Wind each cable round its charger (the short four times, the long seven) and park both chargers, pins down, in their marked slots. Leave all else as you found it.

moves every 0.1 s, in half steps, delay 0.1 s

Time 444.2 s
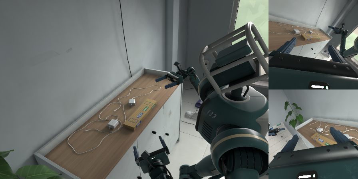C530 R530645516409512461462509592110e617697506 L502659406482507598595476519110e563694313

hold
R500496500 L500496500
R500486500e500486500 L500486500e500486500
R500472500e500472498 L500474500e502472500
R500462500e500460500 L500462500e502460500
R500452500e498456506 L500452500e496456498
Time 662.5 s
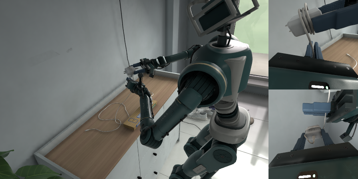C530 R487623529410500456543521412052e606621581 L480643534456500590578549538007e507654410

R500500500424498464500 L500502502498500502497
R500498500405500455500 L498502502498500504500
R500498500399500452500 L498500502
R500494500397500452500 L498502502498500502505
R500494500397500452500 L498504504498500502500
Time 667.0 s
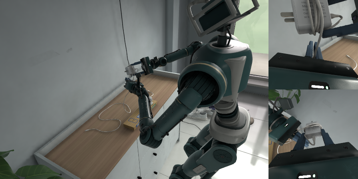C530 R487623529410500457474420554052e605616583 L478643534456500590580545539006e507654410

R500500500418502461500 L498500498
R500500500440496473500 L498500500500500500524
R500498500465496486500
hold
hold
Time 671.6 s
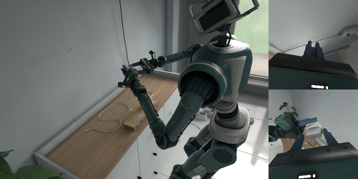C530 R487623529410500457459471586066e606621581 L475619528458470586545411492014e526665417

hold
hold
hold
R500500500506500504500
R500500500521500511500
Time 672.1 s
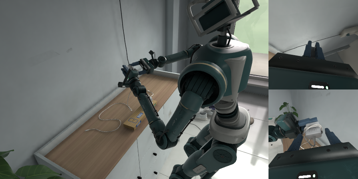C530 R487623529410500457459470586078e606621581 L475619528458470586545411491014e526665417

R500500500541498522500
R500500500564498532500
R500500500582500541500 L500500500500500498500
R500498498595500549500 L498502498502500496500
R502500498587500543500 L494502498504502494500
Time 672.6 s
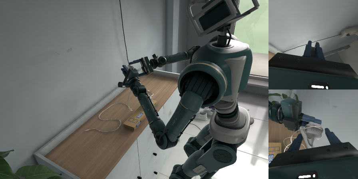C530 R487623529410499456478414546078e606626580 L475619527458471586544411491014e526666417

R500502500558502527500e504516494 L492504498504504494500
R500498500539504518500e503530486 L492504498504502494500
R500500500533504514500e503538482 L494504496504502492500
R500500502533504514500 L494504498504502492500
R500500500533504514500 L494504498504502492500
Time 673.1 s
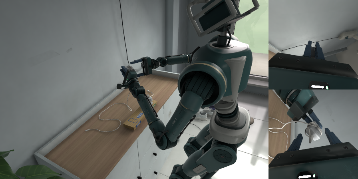C530 R487623529409500458495401509078e607631577 L473620527458471586538409488014e525665417

R498498500541504516500 L492504496505504490500
R500500500568504526500 L484510495509508483500
R500500500592502539500 L476516493513510475500
R500502500603498544500 L474518493514510471500
R500500500607496546500 L478514495513508475500
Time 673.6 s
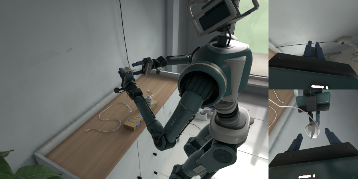C530 R487623529408502462519416449078e607633576 L469623526458471586522405478014e523665415

R500500500603494548500 L488506497507504486500
R502500500603490550500 L496502500
R502500502603490550500
R500500500603494550500
R500502500601498550500
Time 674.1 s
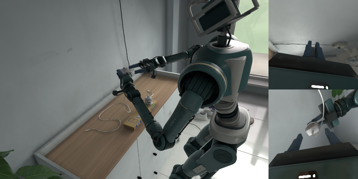C530 R487623529410500456543510410078e606622581 L467625525458471586513404473014e522664414

R500500500601500550500
R500500500601500550500
R500500500603500552500
R500500500603500552500
R500500500603500552500
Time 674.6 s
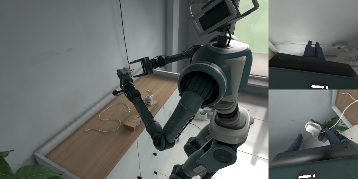C530 R487623529410499456516593467078e606622581 L467625525458471586513404473014e522664414

R500498500603500552500
R500500500603500552500
R500500500603500552500
R500500500601502550500
R500500498601502550500
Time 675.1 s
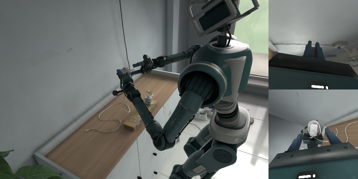C530 R487623529410500456467568566078e606623581 L467625525458471586513404474014e522664414

R500500500603500552500
R500498500603500552500
R500500500601500550500
R500500500603500552500
R500500500603500552500
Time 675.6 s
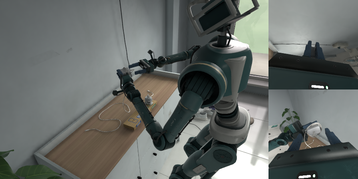C530 R487623529410499456457477587078e606623581 L467625525458471586513404473014e522664414

R500500500603500552500e503532486
R500500498603500552500e503532486
R500500500603504550500e503520490
R500498500605506548500
R500500500607506546500
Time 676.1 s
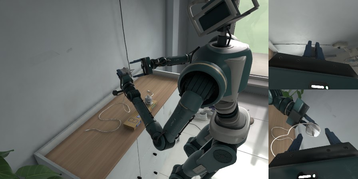C530 R487623529410500457490403522078e607630578 L467624525458471586513404473014e522664414

R500500500607508544500
R500500500607504544500
R500500502607500546500
R500498502607494548500
R500500500605492548484
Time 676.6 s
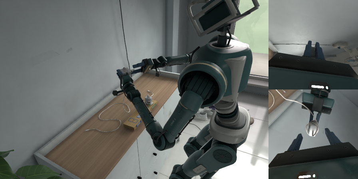C530 R487623529408501461528434430078e607630578 L467625525458471586513404474014e522664414

R500500500603492550500
R502502498597492549500
R502500500576496538500
R500500500552500525500
R500500500527502513500
